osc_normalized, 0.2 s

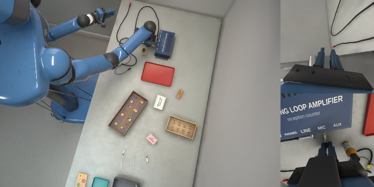R 615 -50 31, 0 0 -100, -64 -76 0, 11. L 480 218 144, 92 15 -36, -35 -6 -93, 21. Base. Camera 229 -676 1501, 12 22 -97, 89 -45 0

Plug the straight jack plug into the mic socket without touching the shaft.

[0.027, -0.018, 0.003, 0.000, 0.000, 0.000, 1.00, 0.000, 0.000, 0.000, 0.000, 0.000, 0.000, 0.55, 0.000, 0.000, 0.000]
